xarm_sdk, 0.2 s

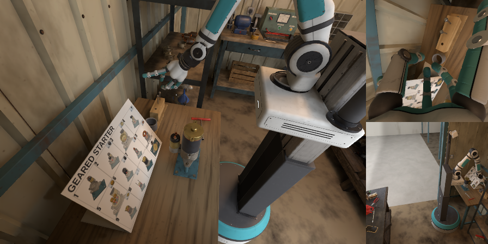R 579 -22 1046, 62 -3 -78, -64 56 -53, 24, tips 0 -22 146, 112 -37 129, 11 15 146, -11 15 146, -110 -36 132. Camera 325 665 1498, 14 -70 -70, -96 -27 8
arm.set_servo_cartesian([578.8, -22.5, 1045.7, -146.1, 19.0, -118.8])
arm.set_gripper_position(127)
arm.move_thumb(0.0, -21.9, 146.3)
arm.move_index(112.5, -36.7, 129.3)
arm.move_middle(11.2, 14.9, 145.7)
arm.move_ring(-11.1, 15.3, 146.3)
arm.move_little(-110.1, -35.6, 131.8)

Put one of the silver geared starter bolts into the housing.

arm.set_servo_cartesian([582.9, -25.9, 1040.6, -148.0, 18.2, -119.5])
arm.set_gripper_position(109)
arm.move_thumb(0.0, -21.9, 147.3)
arm.move_index(113.5, -36.6, 129.3)
arm.move_middle(12.2, 15.9, 146.7)
arm.move_ring(-12.1, 16.3, 146.3)
arm.move_little(-113.1, -36.6, 128.8)
